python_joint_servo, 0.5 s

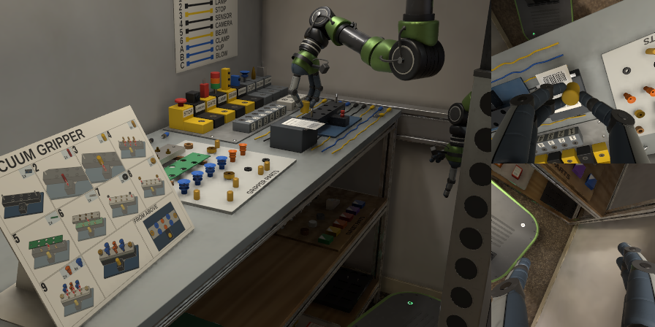R joints 14 -34 74 14 -48 16, 146 -236 720, 44 -24 -87, 64 -60 49, 126, tips 0 -75 146, 12 74 147, -12 74 147. L joints -12 -12 116 -40 -102 -97, 386 223 1014, 0 -2 -100, 18 98 -2, 14, tips 0 15 145, 12 -18 147, -12 -16 146. Torso joints 823. Base. Camera -642 1526 1440, 65 -67 -35, -71 -70 1
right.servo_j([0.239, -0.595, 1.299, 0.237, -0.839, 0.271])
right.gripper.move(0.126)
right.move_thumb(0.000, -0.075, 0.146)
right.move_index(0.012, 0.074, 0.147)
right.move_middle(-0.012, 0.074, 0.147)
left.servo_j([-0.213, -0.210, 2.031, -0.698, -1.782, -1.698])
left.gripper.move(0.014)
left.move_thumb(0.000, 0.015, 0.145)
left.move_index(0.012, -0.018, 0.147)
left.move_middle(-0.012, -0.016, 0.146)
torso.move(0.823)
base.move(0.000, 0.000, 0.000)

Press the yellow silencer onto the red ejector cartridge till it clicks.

right.servo_j([0.241, -0.595, 1.299, 0.237, -0.839, 0.269])
left.servo_j([-0.553, -0.040, 1.866, -0.696, -1.870, -1.595])
left.gripper.move(0.000)
left.move_thumb(0.000, 0.001, 0.139)
left.move_index(0.012, -0.004, 0.142)
left.move_middle(-0.012, -0.005, 0.142)
